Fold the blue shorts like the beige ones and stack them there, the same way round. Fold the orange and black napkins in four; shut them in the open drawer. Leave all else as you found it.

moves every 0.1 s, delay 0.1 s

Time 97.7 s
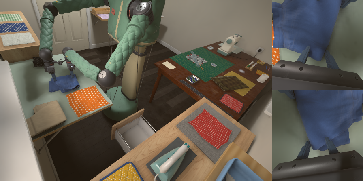C544 R359714476515597481545476414050e327612601 L389713492507597477454524585051e478644421

R502501500 L501503500
R502502500 L501502499
R502502499 L502501499
R502502499 L502502499
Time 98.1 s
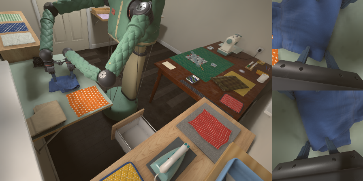C544 R359715476515597481545476414050e328613601 L389715492507597477454524585051e478645421

R502502499
hold
hold
hold
hold
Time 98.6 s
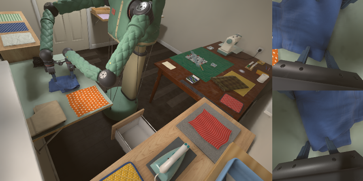C544 R359715476515597482545477414051e328613600 L389715492507597477454523585050e478645421

R501501499500499500497 L502502499500500500497
hold
hold
R502501499499500499497 L501501499499500500497
hold
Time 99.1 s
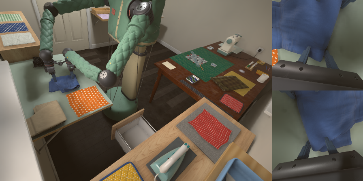C544 R359715476515597482546478414048e328613600 L389715492506597478454523586047e479645421

R502501500499500500497 L501501499499500500497
hold
R502501500500500500497 L501501500499499500497
hold
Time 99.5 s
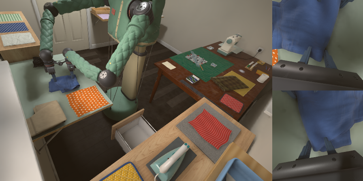C544 R359715476515597482546477414043e328613600 L389715492506597477454523586041e479645421

R502501500500500499497 L501501499500500500497
hold
R501501500499500500497 L501501499500500500497
hold
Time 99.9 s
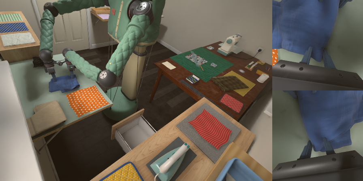C544 R359715476515597482545477414037e328613600 L389715492507597477453523585035e479645421

R501501500500500500497 L501501500499500500497
hold
R502501500500500500497 L502501499500500500497
hold
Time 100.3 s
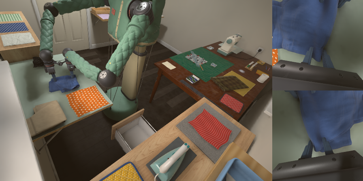C544 R359715476515597482546477414032e328613600 L389715492507597476453524585030e478645421

R501501500500500500497 L501501500500500500497
L501502500
R501501500500500500497 L501502500500500500497
L502501500
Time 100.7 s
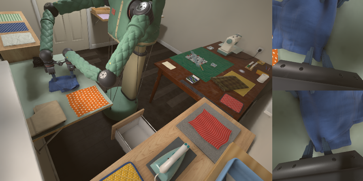C544 R359715475515597482546477414028e328613600 L389716492507597476453524585027e478645421

R501502501500500500497
hold
L501502500
hold
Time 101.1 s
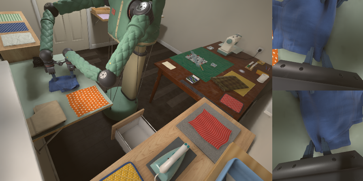C544 R360715475516597481546476414025e328614600 L389715491507597476453524585026e478645421

hold
hold
L501501500
R500501501
hold
R501501501501500500497
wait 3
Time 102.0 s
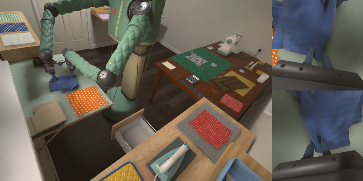C544 R360715475516597481546476414023e328614600 L389715491507597476453524585025e478645421

R500502501501500501497
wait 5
R501502501500500500490 L501501500501500500490
R501501501500500500490 L501501500501500500490
R500501501501500501490 L501501501500500500490
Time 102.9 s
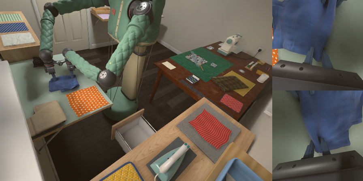C544 R360715475516597481546476414022e328614600 L389715491507597477453524585025e478645421

R500501501501500501492 L502500501500500501491
R500501501501501500492 L502500501500500501491
R500502502500501500493 L501501501501500500493
R500501502500500501494 L501501501501500500494
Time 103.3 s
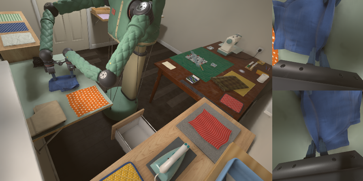C544 R360715475516597481546476414013e328613600 L389715491506597476453524585013e479645421

R500501502501500501494 L501502501500500500494
L501502501500500500494
L501501501501500500494
hold
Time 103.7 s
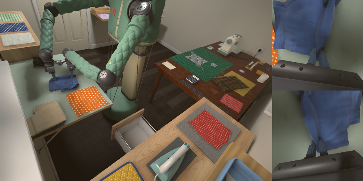C544 R360715475516597481545476414012e328613601 L389715491507597476453524585012e478645421

hold
hold
R500497501 L501497500
R500492501 L501492500
R500487500 L502487500
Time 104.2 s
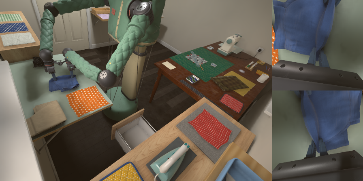C544 R360714475516597481545476414012e328613601 L389715491507597477453524585011e479645421

R501482500 L502482500
R502480499 L502480499
R502479498 L502479498
R503481497 L503480497
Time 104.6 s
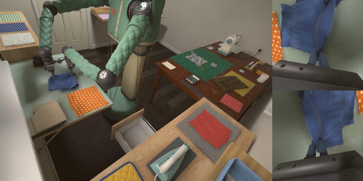C544 R359708475515597482545477414012e327610601 L389708491506597477453523585011e479643420

R504481496 L504481497
R504482495 L504482495e498490494
R504481493e499492490 L504481494
R505481493 L504481493
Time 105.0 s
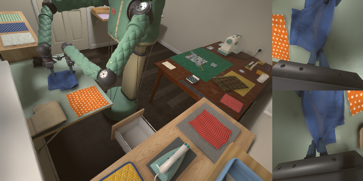C544 R360701474515597482545477414012e326607601 L390701490506597477453523585011e479640417

R505481493 L505482493
R505485494 L505485494
R503488495 L504489496
R502493498 L502494498
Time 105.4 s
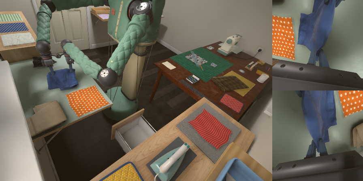C544 R362694471515597482545477414012e325603598 L392694487506597477453523585011e481636414

hold
R501499500
hold
hold
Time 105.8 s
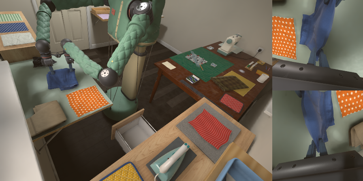C544 R362693470515597482545477414012e325603598 L392693486507597477453523585011e481636414

hold
L502499501
hold
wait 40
R502489499 L502490500
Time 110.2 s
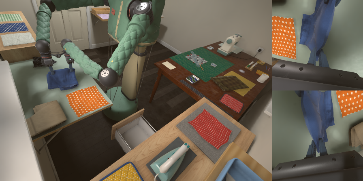C544 R362693470515597482545477414012e325603598 L392693486507597477453523585011e481636414

R504480497499501500500 L503480499499501499500e492481493
R505471494 L505471497e489467487
R506469493499501499500 L506468494499501499500e489459484
R506467492498501499500 L506467491499501499500e492459484
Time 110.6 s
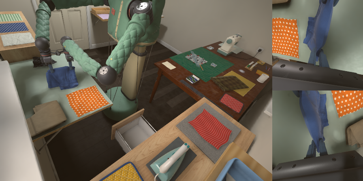C544 R363686469515597481545476414012e325600597 L393686485507597476454524585011e479629411

R506467491 L506467490499501499500e493457485
R506469491499501499500 L507470489499501498500e496458486
R506471490498501499500 L507472487499501499500e500466489
R505474489498503499500 L507474485498503499500
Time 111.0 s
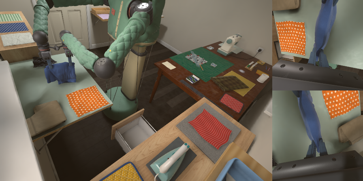C544 R365674465516596479543474414012e324595596 L395674481508596475456526586011e477611404

R506476489498505499500 L508476485497506499500
R506476489497509499500 L508476482497509499500
R505477489496511499500 L508476478497510499500
R504478488496512499500e501495491 L508477476496512499500
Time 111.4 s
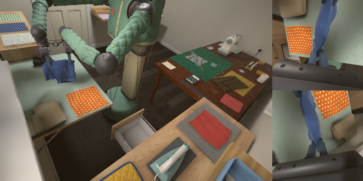C544 R367664460516596475536471412012e324591594 L398664474507595471463529588011e481602400

R505478487496513499500 L508478473496512499500
R505481487496513499500 L509482472496512499500
R504484487496513499500 L509484469496512499500
R504488486496512499500 L508488469496512499500e524481490
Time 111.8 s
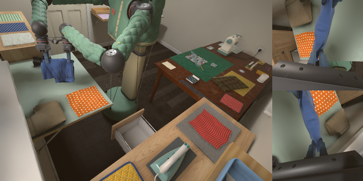C544 R369655454512594467520465408011e324589592 L402656463502594465479534592010e490593395

R505491486496512499500 L507491470496512499500e524483491
R505494486496512500500 L507495472496512500500
R505497486496512501500 L506497473496512500500
R505498485496512501500 L506498471496512501500
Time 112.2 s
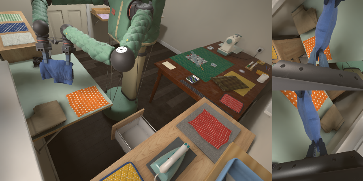C544 R371652448507592461503461408011e325589588 L405652450497592461495539592010e502586391

R505498484495512501500 L504498471496511501500
R506498483495512501500 L504498470496511501500
R506499484496512501500 L503498470495512501500
R506499483496512501500 L503498469495512501500e529502497
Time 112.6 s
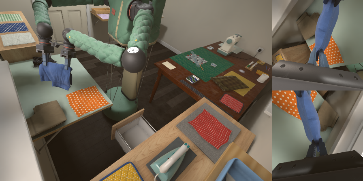C544 R373652441498589455488455411011e326591582 L407652437489590457510544589010e514583388

R505498483496512501500 L502498469496511501500e527502498
R506498482496512501500e509506476 L501499468496512501500e527498498
R505498482495512501500 L500498468496512501500
R505498482495512501500 L500498470496512501500
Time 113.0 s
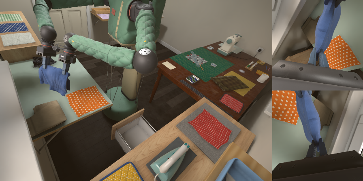C544 R376652433489587452474451417011e329593574 L408652423480587454524549583010e527582388

R505499483496513501500 L499498470496512502500
R505498483496512501500 L499498470496512502500
R504498483496512502500 L498498470496511501500
R504498483496512502500 L497498472496511502500
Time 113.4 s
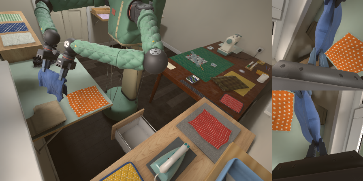C544 R378652425479584450461446426011e333596566 L408652409471584454537554575010e538581388

R503498482496511503500 L496498471496511503500e515496501
R502498482496511503500 L495498471496511503500
R502498482496511503500 L492498470496511503500
R500499481496511503500 L491499471496511503500
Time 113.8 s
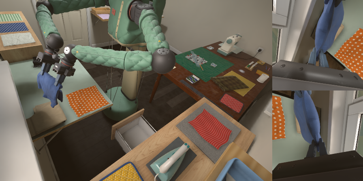C544 R379652416468580450452441436011e338598556 L406652396461580455546559566010e546579388

R499500481496511503500 L490499471497510503500
R497500481496511503500e518504472 L488499472497510503500
R496500481496511503500 L487499473496511503500
R495499481496510503500 L486499475496510504500
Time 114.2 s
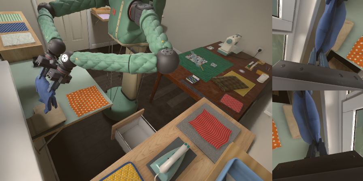C544 R378653408457576452445435447011e344600547 L402653383451577458553564556010e550579389

R493500481496509503500 L485499475496509504500
R487500481497506504500 L482500477497505503500e484503498
R483501481497502503500 L481501479497502503500e478501497
R481500483497500503500 L482501484e479504498
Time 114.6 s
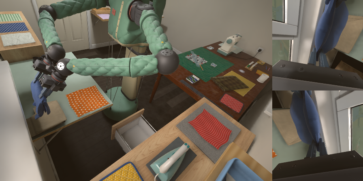C544 R375654399448572454442431457011e350601539 L395654372443572461556569546010e549580389

R485500489 L487500489498500502500e484507499
R493497494 L493498495e487504499
Le491503499
hold
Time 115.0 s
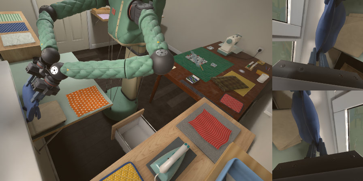C544 R369655393446570453444429458011e352601537 L389655366441570460554571544010e544580388

hold
hold
hold
R499499502 L499499502
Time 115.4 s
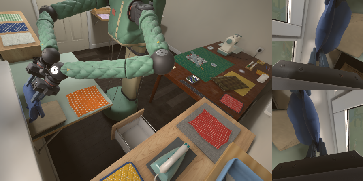C544 R369655393446570452444428459011e352601536 L390655366441570460554571544010e544580388

R498498503 L498498503
hold
hold
R501498502
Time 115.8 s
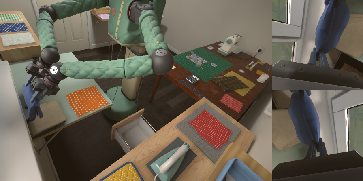C544 R368655393446570452444429459011e352601537 L389655366441570460554571544010e543580388

hold
hold
hold
hold
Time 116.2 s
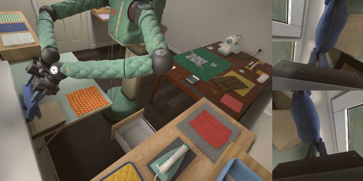C544 R369655393446570452444428459011e352601537 L389655366441570460554571544010e544580388

hold
hold
hold
hold
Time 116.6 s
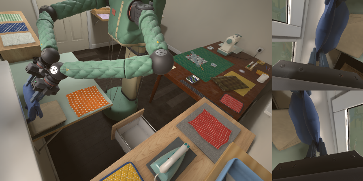C544 R369655393446570452444429459011e352601537 L389655366441570460554571544010e544580388

hold
hold
hold
hold
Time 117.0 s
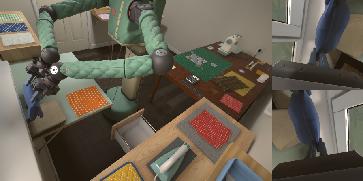C544 R369655393446570452444429459011e352601537 L389655366441570460554571544010e544580388

hold
hold
hold
hold
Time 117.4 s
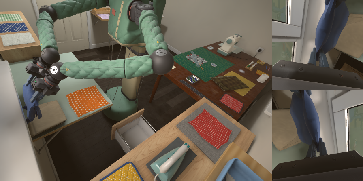C544 R369655393446570452444429459011e352601537 L389655366441570460554571544010e544580388

hold
hold
hold
hold
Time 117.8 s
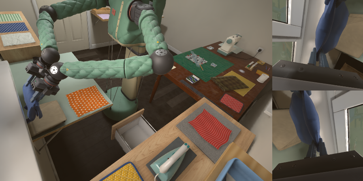C544 R369655393446570452444429459011e352601537 L389655366441570460554571544010e544580388

hold
hold
hold
hold
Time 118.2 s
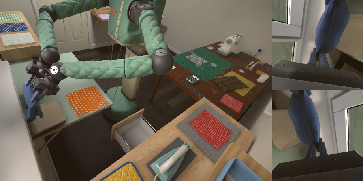C544 R369655393446570452444429459011e352601537 L389655366441570460554571544010e544580388

hold
hold
hold
hold
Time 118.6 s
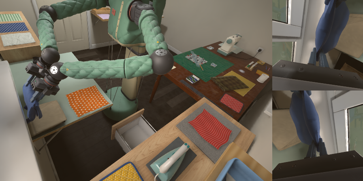C544 R369655393446570452444429459011e352601537 L389655366441570460554571544010e544580388

hold
hold
hold
hold
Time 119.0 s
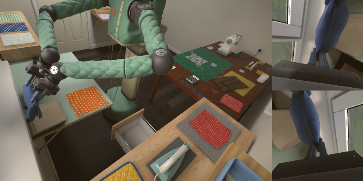C544 R369655393446570452444429459011e352601537 L389655366441570460554571544010e544580388

hold
hold
hold
hold
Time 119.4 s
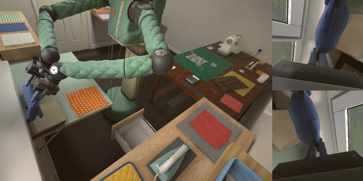C544 R369655393446570452444429459011e352601537 L389655366441570460554571544010e544580388

hold
hold
hold
R497500499499500501500 L497501499499500501500
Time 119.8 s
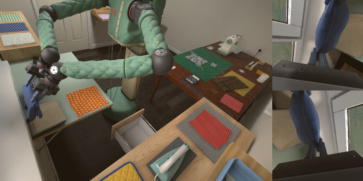C544 R369655393446570452444429459011e352601537 L389655366441570460554571544010e544580388

R493503497498500502500 L494504497498500502500
R491508496498500503500 L493507495498500503500
R491510496498500503500 L493509495498500503500
R494511498497500503500 L495511497498500503500
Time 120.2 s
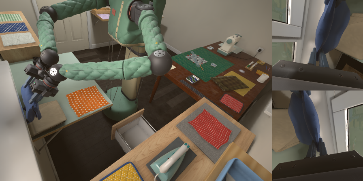C544 R366657391445568451445427459011e352602537 L387657364439568459553573543010e542582388

R498512500 L498513500498499502500
R501514503498501502500 L501514502498500502500
R502514503e509510494 L502514503498500502500
R502515503499500502500e509509494 L504515504
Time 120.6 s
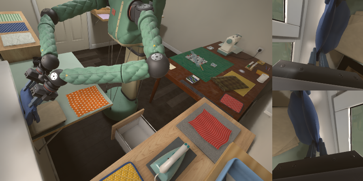C544 R365663390443565450448424462011e354606536 L385663363437565457550576542010e541586388

R503513503 L504514504498500501500
R506514506499500501500 L505513505
R507512507 L507512506499500501500
R509511509499500501500 L509510508
